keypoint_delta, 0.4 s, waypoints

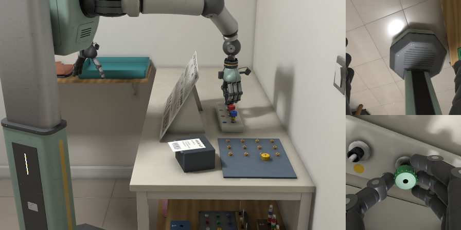R 244 641 1790, 0 100 -1, 41 0 -91, 25, tips 0 -19 144, 23 17 146, 0 23 147, -23 17 146. L -408 584 2006, 0 100 0, 90 0 -44, 126, tips 0 76 145, 23 -74 147, 0 -74 147, -23 -74 147. Base. Camera 721, 0 37 93, 100 1 0

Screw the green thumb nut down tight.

R502500500533500484465500515t500506498i500498500m500493498r500498500 L500500500 B500500500
